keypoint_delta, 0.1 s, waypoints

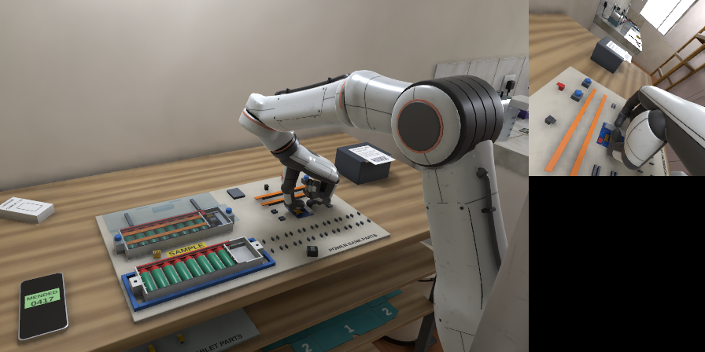R 126 529 885, 0 100 0, 93 0 38, 0, tips 24 52 155, 26 81 157, 9 63 89, -15 60 80, -31 59 72. Base. Camera 1360, 2 45 89, 100 -4 0

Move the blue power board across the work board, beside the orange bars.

R501500501493500496502501500t500497500i500503500m500499500r500499500l501499502 B500500500
